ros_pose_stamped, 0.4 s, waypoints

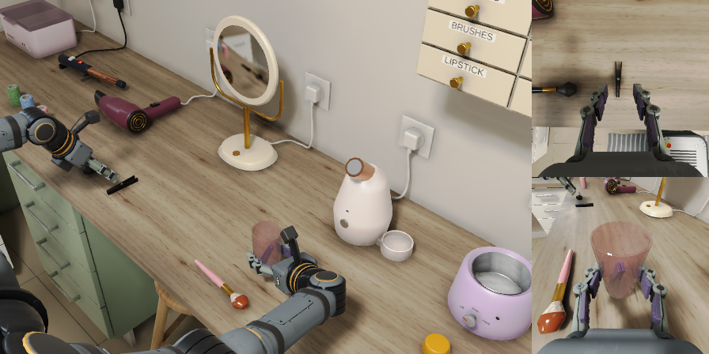R 628 65 45, 24 90 -37, 97 -26 0, 56. L 527 514 73, 56 1 -83, 4 -100 2, 44. Camera 40 -538 902, 55 57 -61, 71 -70 -1
right_pose: {position: {x: 0.6285, y: 0.0654, z: 0.0447}, orientation: {x: -0.657, y: -0.506, z: -0.444, w: 0.341}}
right_gripper: {position: 0.0563}
left_pose: {position: {x: 0.5273, y: 0.5144, z: 0.0730}, orientation: {x: 0.956, y: 0.024, z: 0.293, w: 0.002}}
left_gripper: {position: 0.0436}

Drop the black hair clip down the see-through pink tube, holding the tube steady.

right_pose: {position: {x: 0.6283, y: 0.0657, z: 0.0431}, orientation: {x: -0.657, y: -0.506, z: -0.444, w: 0.340}}
right_gripper: {position: 0.0485}
left_pose: {position: {x: 0.5258, y: 0.5184, z: 0.0667}, orientation: {x: 0.953, y: 0.012, z: 0.302, w: -0.002}}
